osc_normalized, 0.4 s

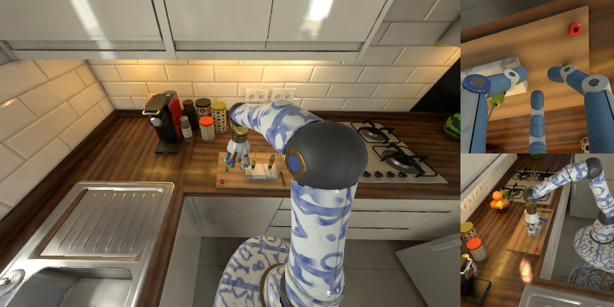R 453 208 1025, 0 -1 -100, 59 81 -1, 29, tips 0 -22 147, 20 12 147, -20 11 147. Base. Camera 19 165 1547, 68 12 -72, 18 -98 0

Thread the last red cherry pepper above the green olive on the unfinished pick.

[-0.200, 0.347, -0.203, 0.000, 0.000, 0.000, 0.59, 0.000, 0.000, 0.000, 0.000, 0.000, 0.000, 0.000, 0.000, 0.000, 0.000, 0.000, 0.000]
